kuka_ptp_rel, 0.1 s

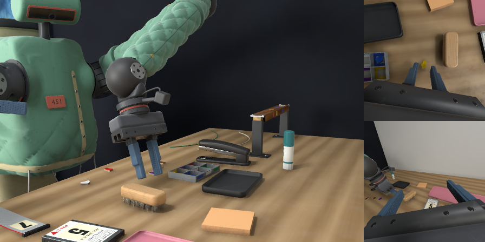R joints 9 42 35 123 -93 65 -29, 645 -536 201, 84 53 -9, 54 -83 17, 110. L joints 120 0 -118 98 93 -55 81, 713 -266 43, 37 -11 -92, -30 -96 0, 31. Torso joints 457. Camera 1185 -866 258, -54 83 -14, 84 54 -1

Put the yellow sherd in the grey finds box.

L: PTP_REL {A1 -0.08, A2 -0.28, A3 -0.35, A4 -0.27, A5 0.05, A6 0.23, A7 0.19}
